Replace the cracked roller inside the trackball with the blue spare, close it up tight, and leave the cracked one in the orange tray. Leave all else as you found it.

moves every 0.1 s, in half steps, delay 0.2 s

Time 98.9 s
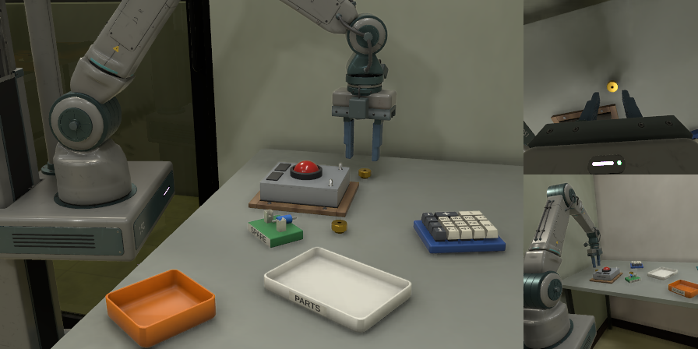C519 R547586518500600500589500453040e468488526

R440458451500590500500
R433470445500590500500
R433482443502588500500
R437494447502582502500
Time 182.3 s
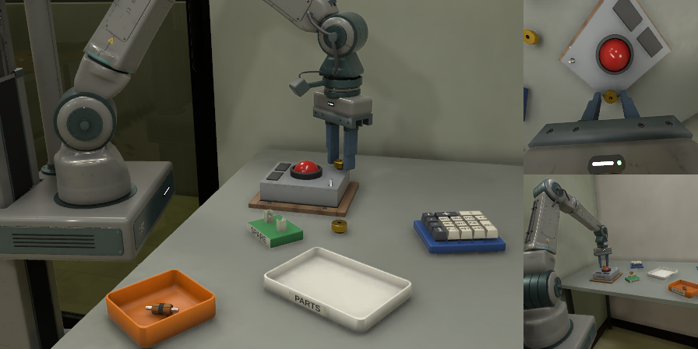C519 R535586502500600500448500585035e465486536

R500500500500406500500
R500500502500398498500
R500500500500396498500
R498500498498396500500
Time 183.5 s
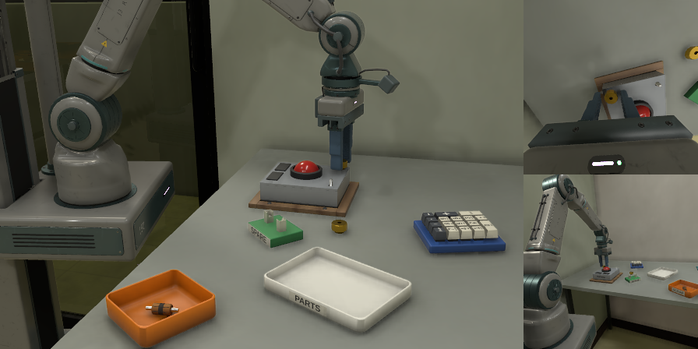C519 R535586503500600500463500407035e461483523

R500500500498396500500
R500500500500396500500
R500500500500396500500
R498500500500396500500
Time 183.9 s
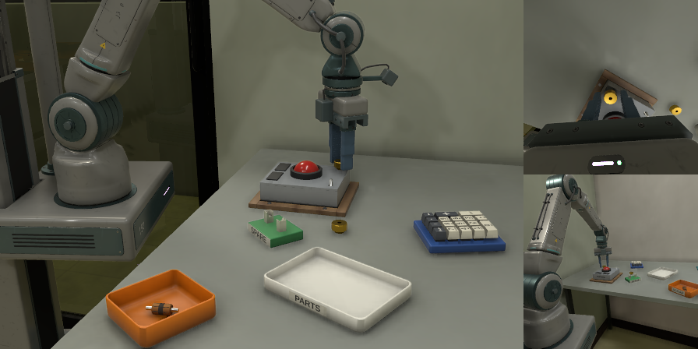C519 R535586503500600500531500405035e460483518

R498500500500396500500
R500500498498396500500
R500500500498396500500
R500500502500396500500
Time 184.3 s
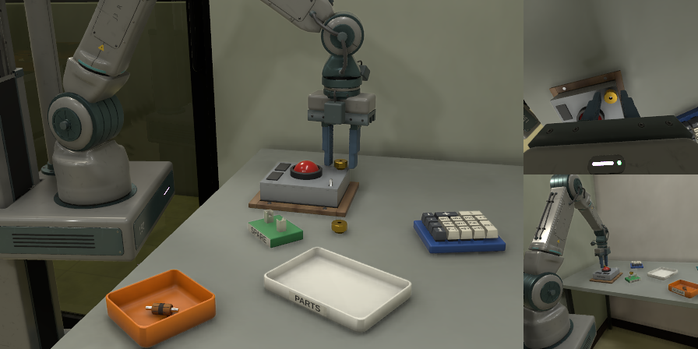C519 R535586502500600500593500464035e459484514

R500500500500396500500
R500500498498396500500
R500500500498396500500
R500500500500398502500
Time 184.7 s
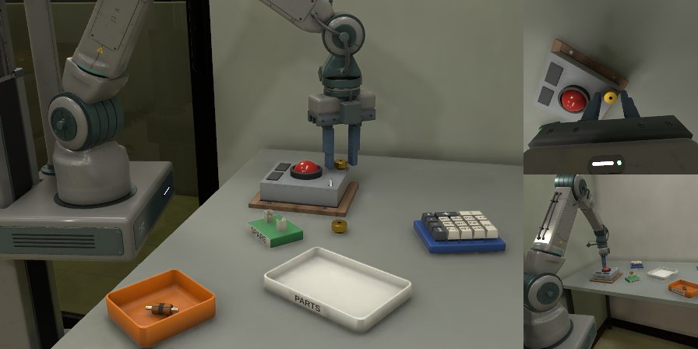C519 R535586503500600500591500541035e458484509

R500500500500400502500
R500500500500414500500
R500500500500434500500
R500500500500464500500
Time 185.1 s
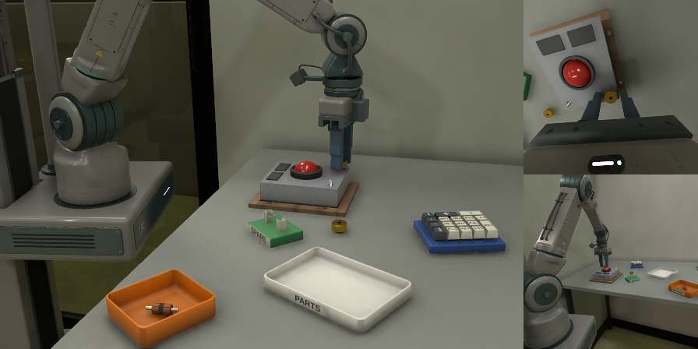C519 R535586503500600500545500589035e458485504

hold
hold
hold
R500500500500500500491
hold
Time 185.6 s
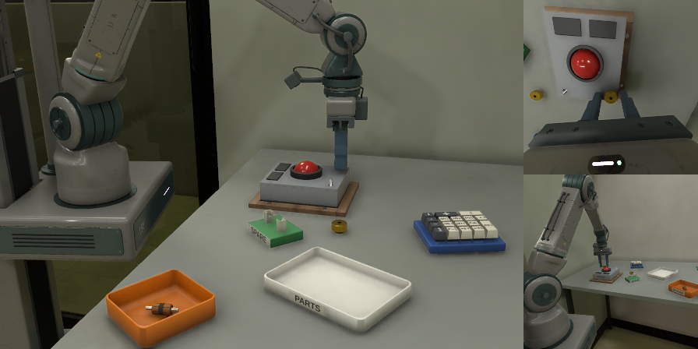C519 R535586503500600500516500599035e457486502

R500500500500500500491
hold
R500500498500504500500
R500500498500526500500
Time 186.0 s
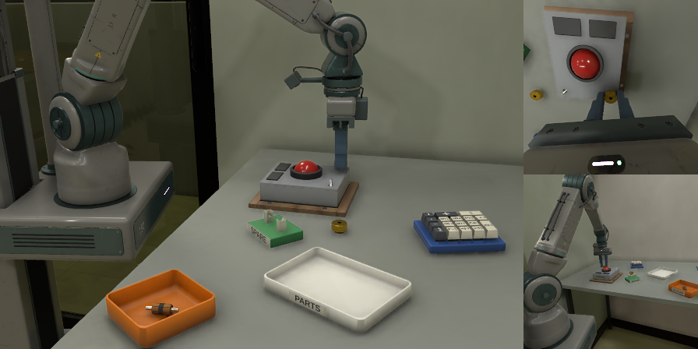C519 R535586503500600500516500599023e457486502

R500500500500552500491
R500500500500576500500
R500500500500594500500
R500500500502602498500
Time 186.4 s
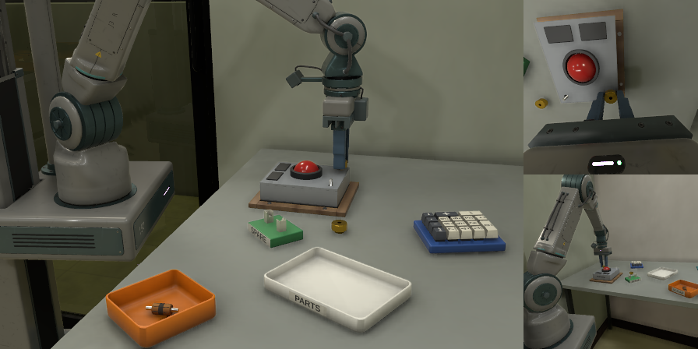C519 R535586503500600500535500594023e458485503

R500500500502602498500
R500500500500602498500
R500500500502604498500
R500500500502604498500
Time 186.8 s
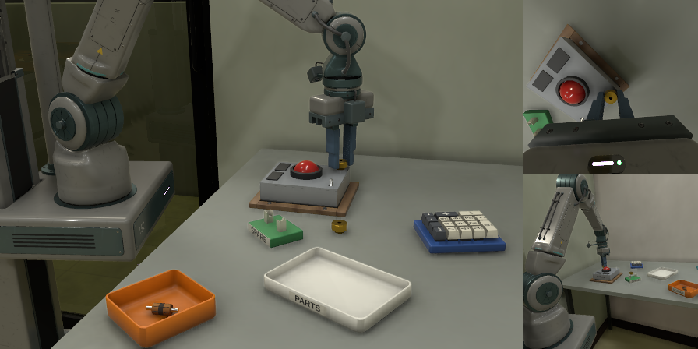C519 R535586503499600500589501546023e458484508

R500500500500604498500
R500500500500604498500
R500500500500604498500
R502500500500602498500
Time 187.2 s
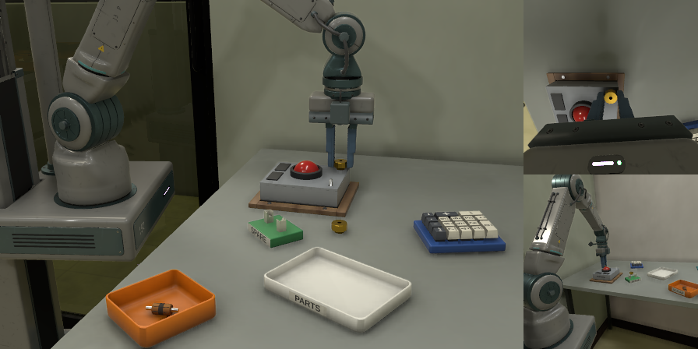C519 R535586503499600500595501469023e459484513

R502500500500602498500
R502500500500604498500
R502500500500604498500
R502500500500604498500
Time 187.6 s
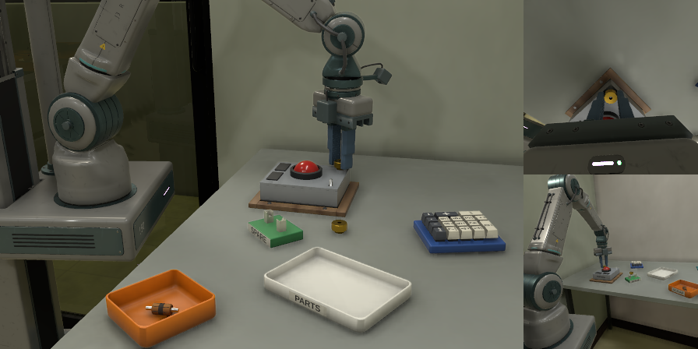C519 R535586503499600500555501416023e460484517

R502500500500604498500
R502500500500602498500
R502500500500602498500
R502500500500604498500
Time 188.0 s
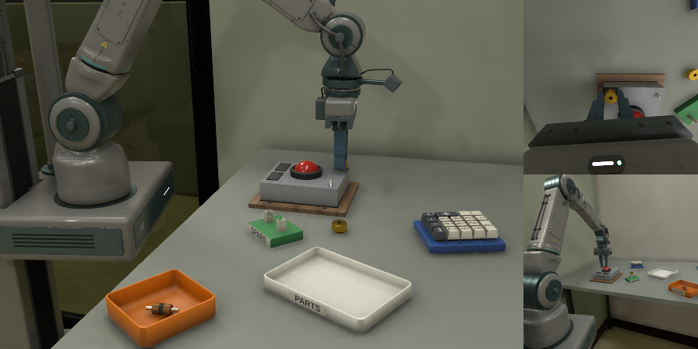C519 R535586503499600501469500405023e461484522

R502500500500604498500
R502500500500604498500
R502500500500604500500
R502500500500604500500
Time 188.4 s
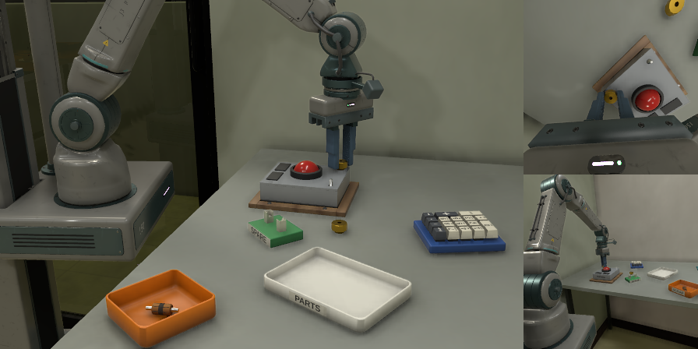C519 R535586503500600500411500453023e462484526

R500500500500604498500
R500500500500596498500
R502500500502584500500
R500500500502574500500
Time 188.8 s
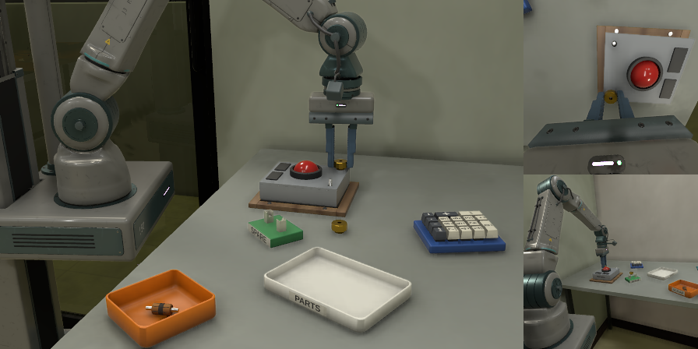C519 R535586502500600500404500526024e463484531

R500500500500568498500
R500500500500558500500
R500500500500546500500
R500500500500526500500
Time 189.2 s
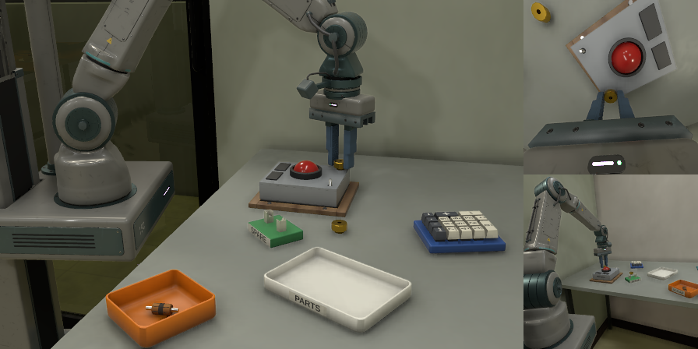C519 R535586502500600500432500573023e464485534

R500500500500510500500
hold
hold
R500500500500516500500
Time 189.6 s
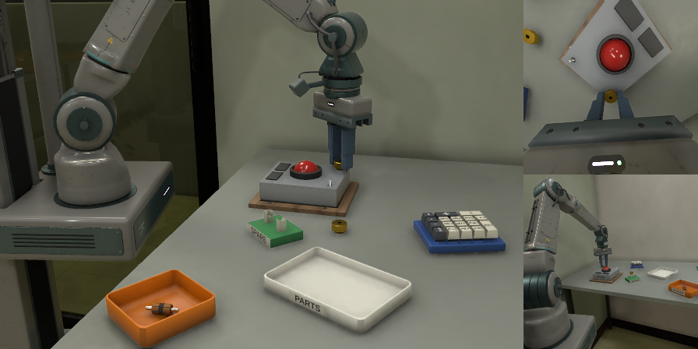C519 R535586502500600500448500585023e465485536

R500500500500532500500
R500500500500536500500
R498500500500534500500
R498500500500524500500
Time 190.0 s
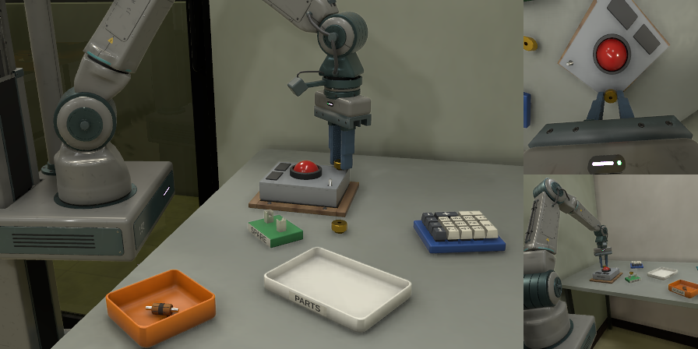C519 R535586502500600500454500589023e465486537

hold
hold
R500500500500506500512
hold
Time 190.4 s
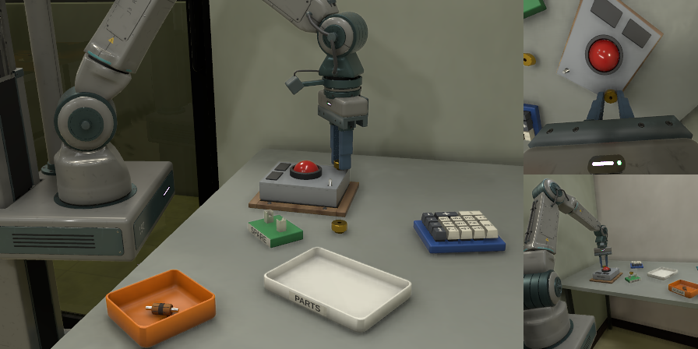C519 R535586502500600500470500595023e465486538

hold
hold
hold
R500490498500498500500
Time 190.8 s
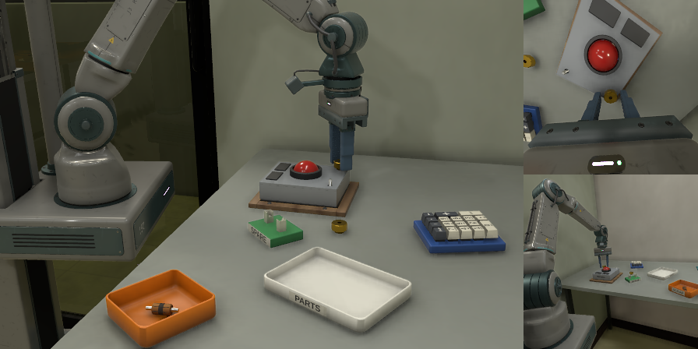C519 R535586502500600500472500596035e465486538

R498478496500494500500
R497466488500480500500
R497460478500462500500
R496466466500438500500
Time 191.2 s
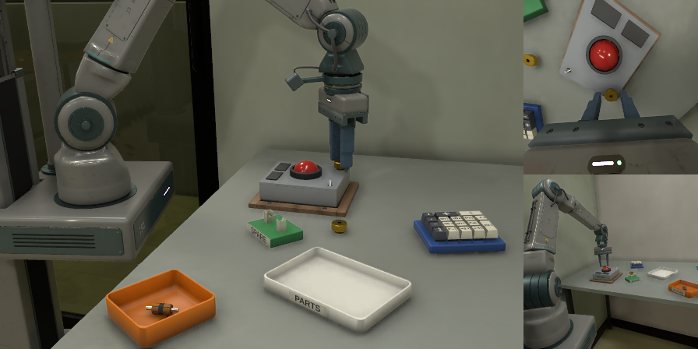C519 R535584502500600500471500596035e464485537

R494476454500420500500
R493486448498410500500
R493492446498406500500
R493496444500404500500
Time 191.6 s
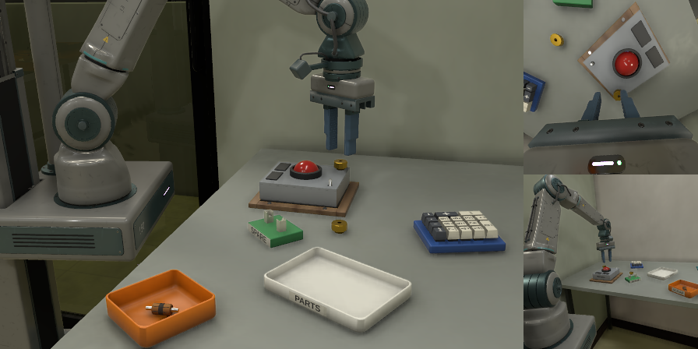C519 R534578497500600500439500579035e462483532

R493498442500404500500
R493500444500404500500
R493502446498404500500
R495506446498404500500
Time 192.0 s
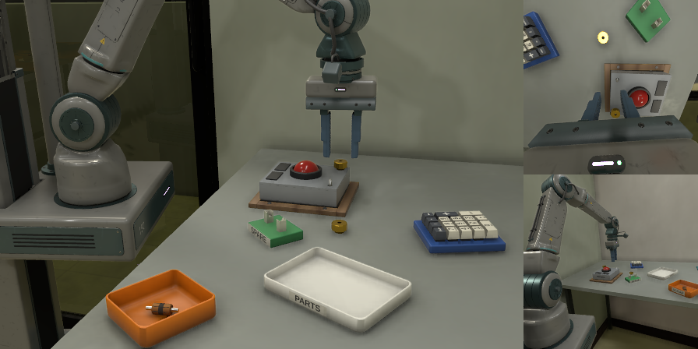C519 R533576483500600500401500512035e461483523

R493508446500404500500
R493514448500404500500
R494520450498404500500
R494528454498408500500
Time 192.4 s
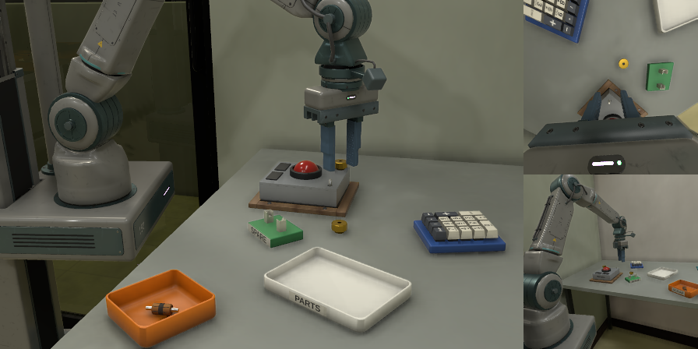C519 R531577471500600500418500443035e462485515

R496532458500414500500
R496534468500432500500
R497530480498452500500
R498522490498472500500
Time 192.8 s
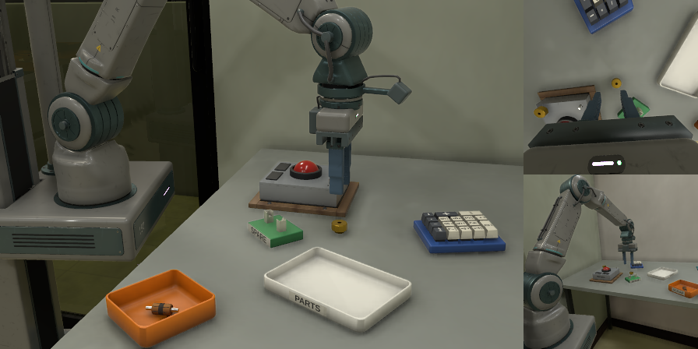C519 R530582462500600500466500406035e463488506

R500514496
R500506498500498500500
hold
hold
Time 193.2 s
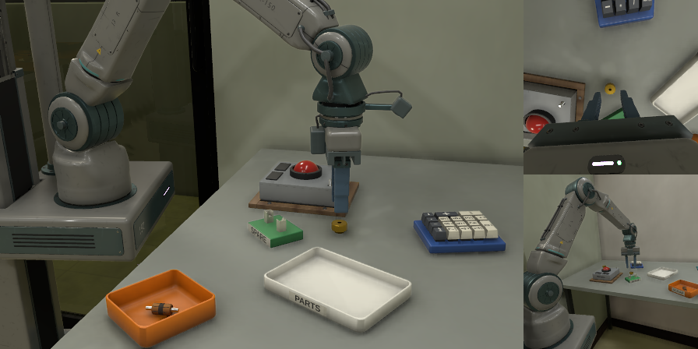C519 R529588458500600500497500400035e464489502

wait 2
R500506502
R498514502
R498522502
R498528500
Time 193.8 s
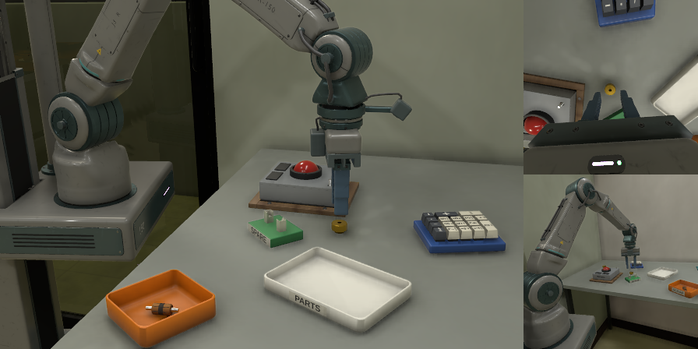C519 R529588458500600500497500400035e464489502

R500530500
R500526500
R500516502
R500510502
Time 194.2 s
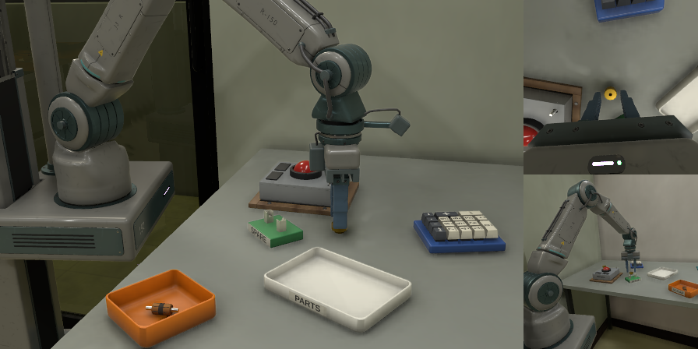C519 R529595459500600500497500400035e466491501

R500504500
hold
hold
R500500500
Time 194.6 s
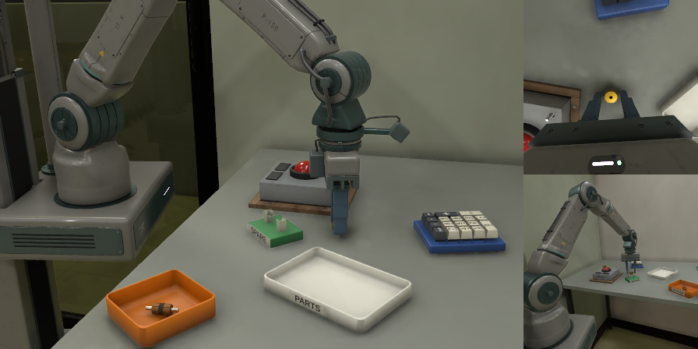C519 R529597459500600500497500400035e467492501

hold
hold
R500500500500500500491
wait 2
R500500500500500500491
hold
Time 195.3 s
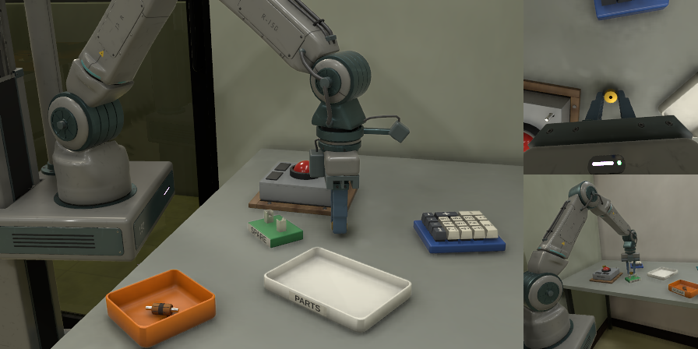C519 R529597459500600500497500400026e467492501

hold
R500494500
R500484500500498500491
R498472504500488500500
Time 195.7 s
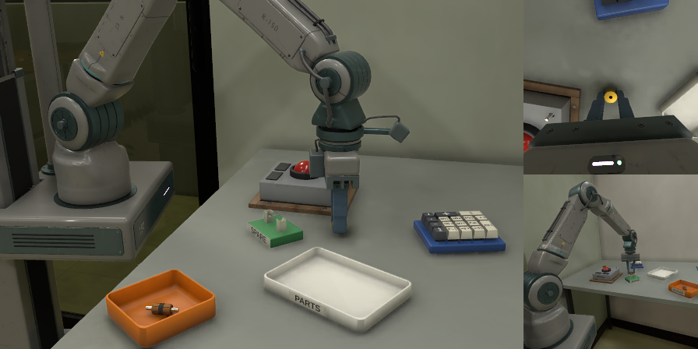C519 R529597459500600500497500400023e467492501

R498462506500474500500
R498458510500454500500
R499462516500434500500
R501466522500420500500
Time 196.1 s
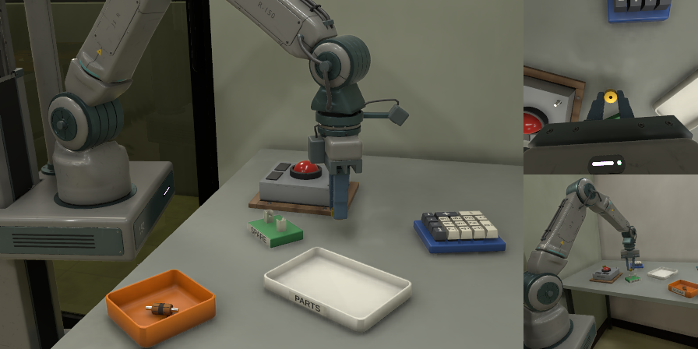C519 R529590460500600500512500401023e464490502

R499472522498412502500
R499474522498408500500
R499476524500408500500
R497478526500408500500
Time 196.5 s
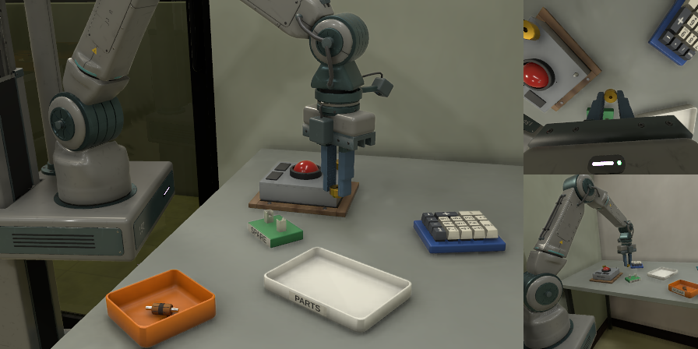C519 R529584463500600500560500420023e459487502

R499478526500408502500
R499480526500408502500
R499484528500408500500
R497486530500408500500
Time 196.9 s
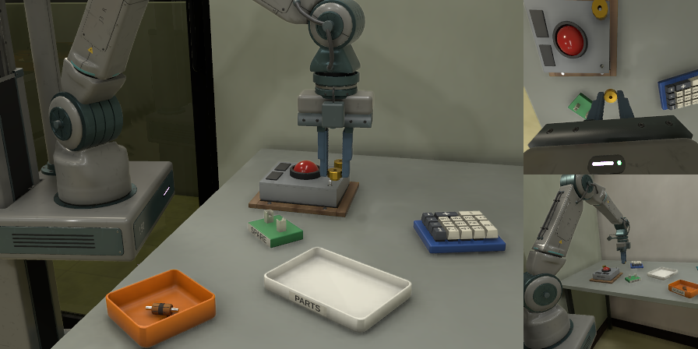C519 R529578470500600500599500487023e455484501

R497488530500408500500
R500494532500410500500
R499500530500414500500
R499504526500428500500
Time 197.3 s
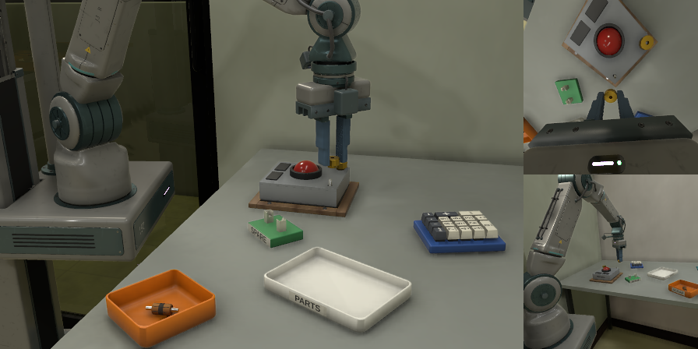C519 R528576475500600500589500546023e451483501

R499510518500446500500
R499512512500466500500
R500512506500484500500
R500508502
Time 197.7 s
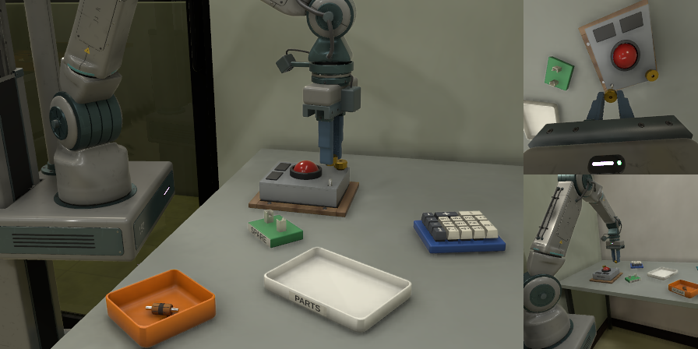C519 R528577481500600500549500587023e450482501

hold
R500500500
hold
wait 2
R500504500
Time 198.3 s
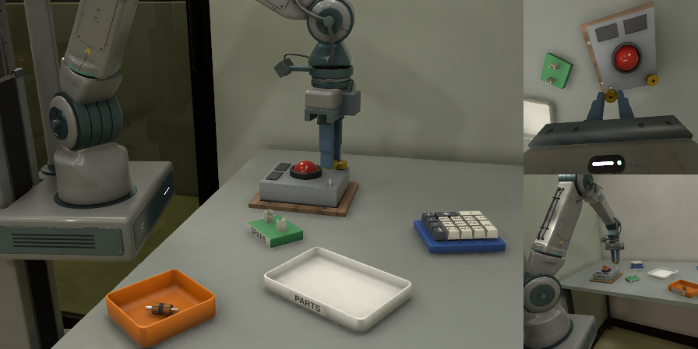C519 R528578482500600500546500589023e450483500

R500508500
R500512500
R498516500
R498520500
R500520500
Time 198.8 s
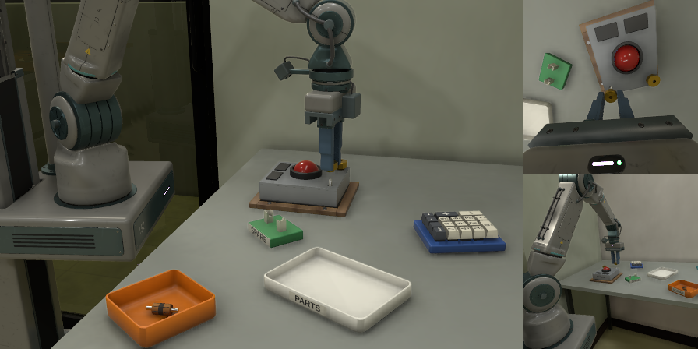C519 R528579482500600500546500589023e450483500

R500516500
R500514500
R498514500
R498510500
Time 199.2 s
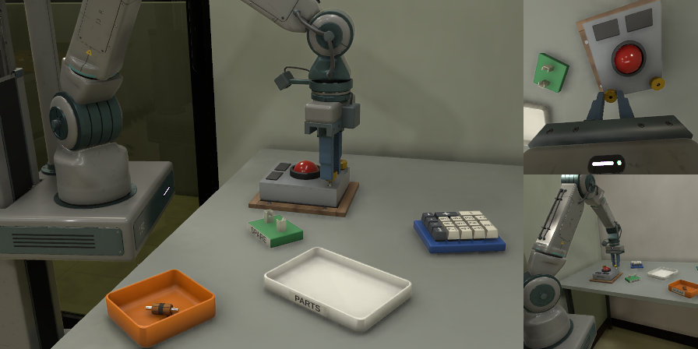C519 R528584482500600500546500589023e452484499

R498508500
R498510500
hold
hold
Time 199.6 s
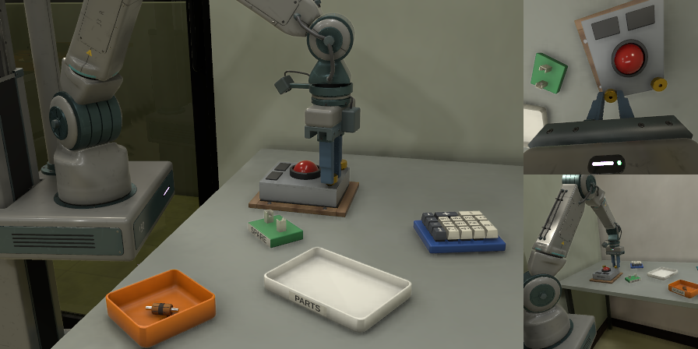C519 R528585482501600500546500589023e452484498

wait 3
R498510500500526502500
R498510500500554500500
R498510500502578500500
R498510500502596500500
R498510500502604500500
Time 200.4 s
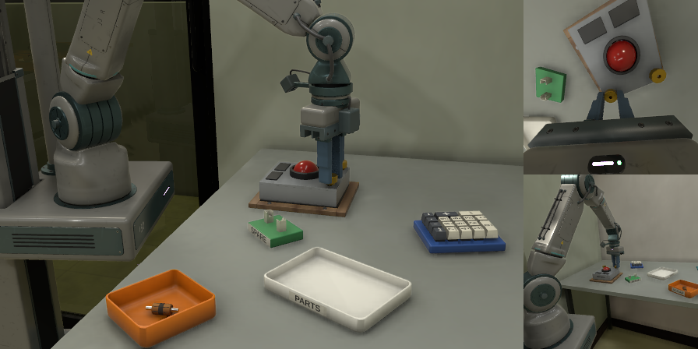C519 R528585482501600499568500574023e453484500

R498510502502606500500
R500510502502606500500
R500510502502604498500
R500510502502604498500
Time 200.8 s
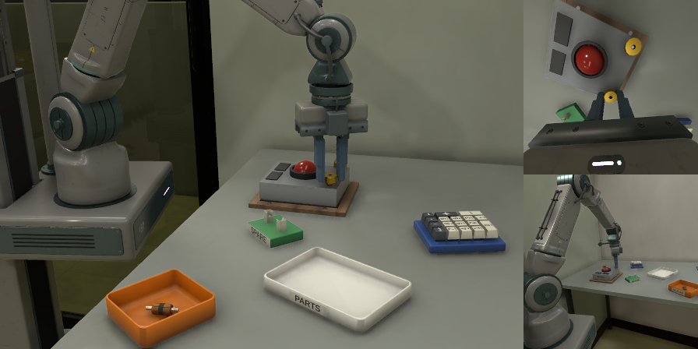C519 R528585482500600499600500506023e454483504

R500510502502606498500
R502510502502606498500
R502510502502606498500
R502510502500606500500
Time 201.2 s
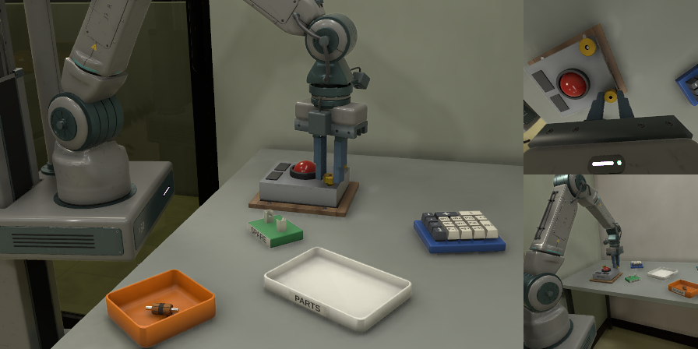C519 R528585482500600500581500441023e456483508

R502510502500606500500
R502510500502606498500
R502510500502606498500
R502510500502606500500
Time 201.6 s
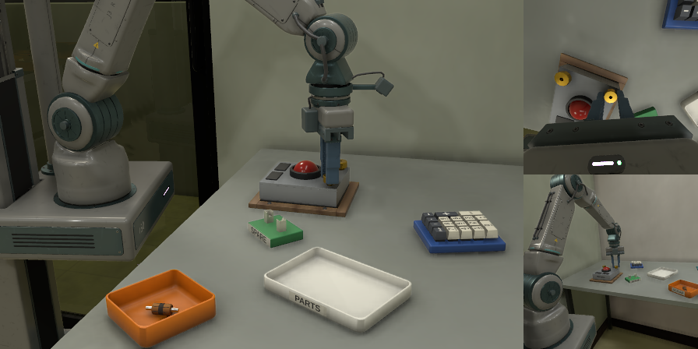C519 R528585482500600500505500400023e458483512

R504510500502606500500
R504510500502606500500
R502510500502606498500
R502510500502604498500
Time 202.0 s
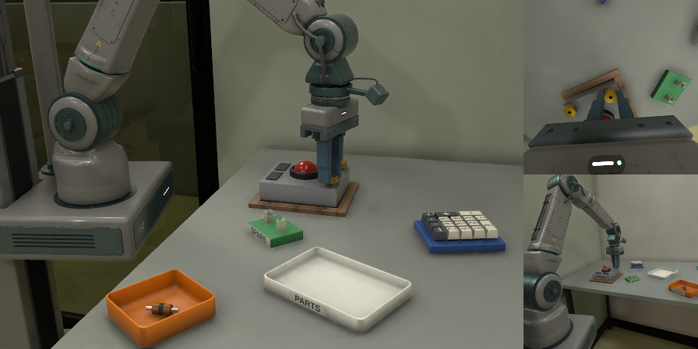C519 R528585482500600500433500426023e460483517

R502510500502604498500
R502510500502606498500e517506527
R502510500502606498500e517508527
R502510500500606500500
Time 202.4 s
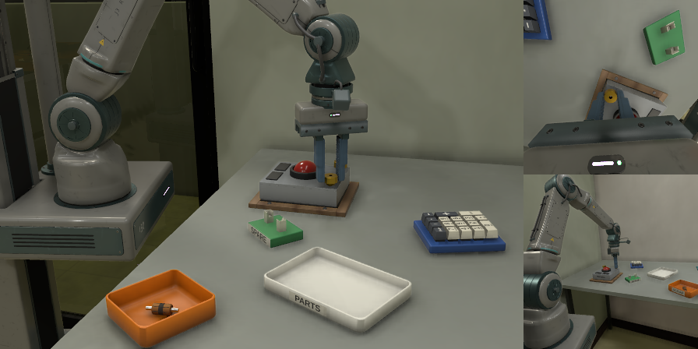C519 R528585482500600500401500485023e462484521

R500510500500606500500
R500510500502606498500
R500510500502604500500
R500510500500588500500
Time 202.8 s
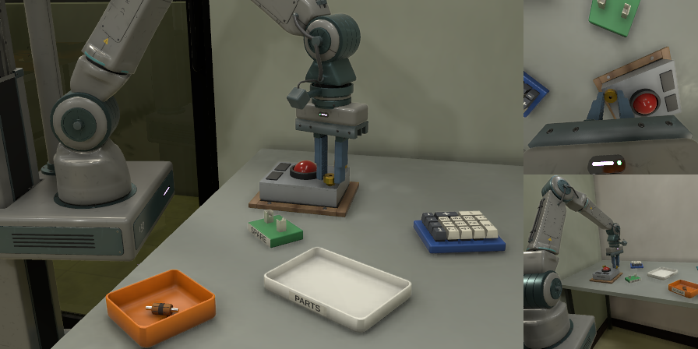C519 R528585482500600500420500560023e465485527

R500510500500566500500
R500510500500538500500
hold
hold
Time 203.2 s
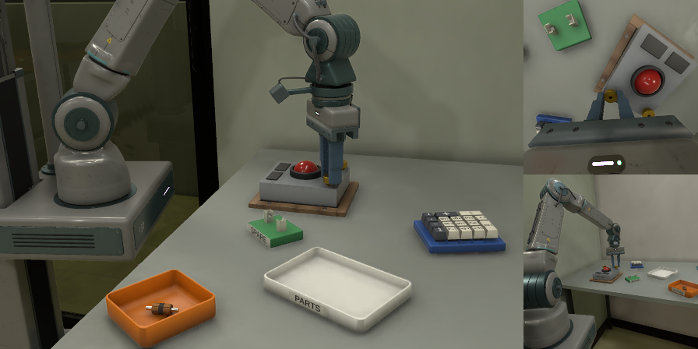C519 R528585482500600500472500596023e467487531

R500510500500500500512
hold
R500506500
hold
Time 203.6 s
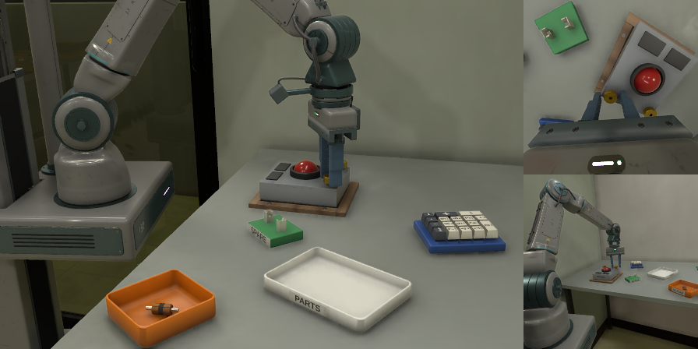C519 R528586482500600500477500597035e467487532

R500498500500496500500
R500500500500476500500
R500500500500450500500
R500500500500424500500
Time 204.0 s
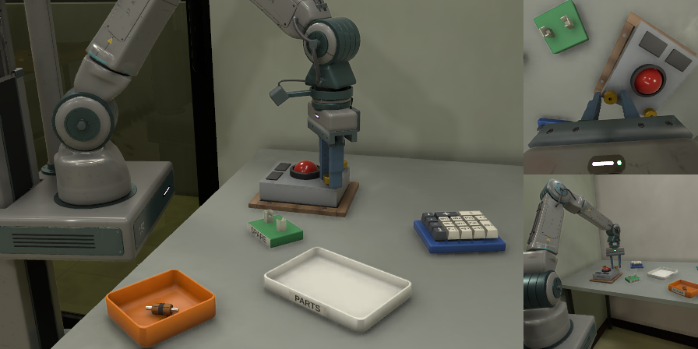C519 R528587482500600500476500597035e467487532

R500498500500404500500
R500498498500398500500
R500498498498396500500
R500498500498396500500
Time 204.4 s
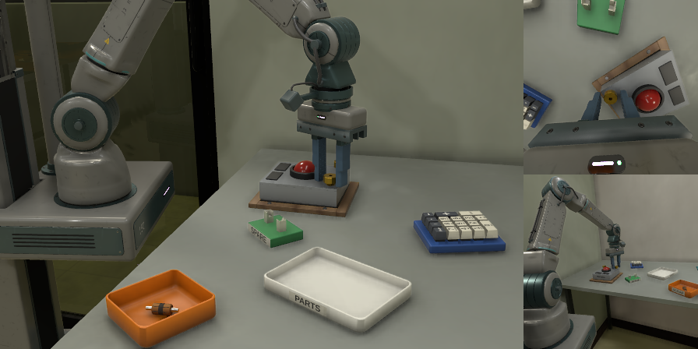C519 R528587482500600500430500571035e465486528

R498498502500396500500
R500500500500396500500
R500500498500396500500
R500500500498396500500
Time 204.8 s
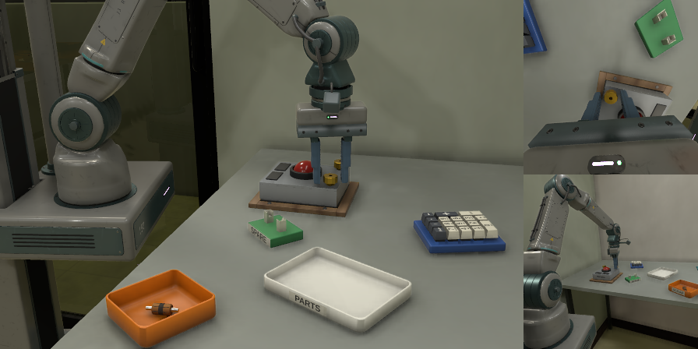C519 R528586482500600500400500491035e462484522

R500500500498396500500
R500498500500396500500
R500498500500396502500
R500500500498396502500
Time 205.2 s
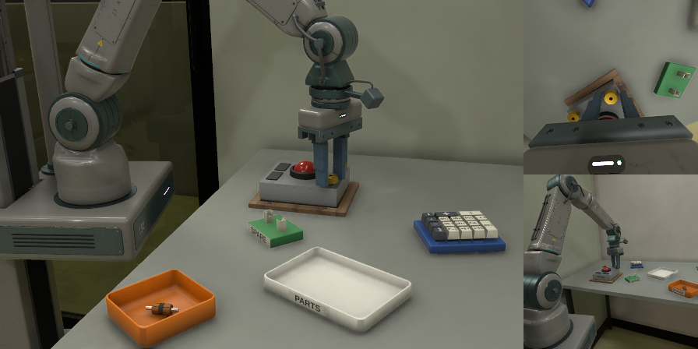C519 R528586482500600500436500423035e460483518

R500500500498396500500
R500500498500396500500
R500500500500396500500
R500500500500396500500
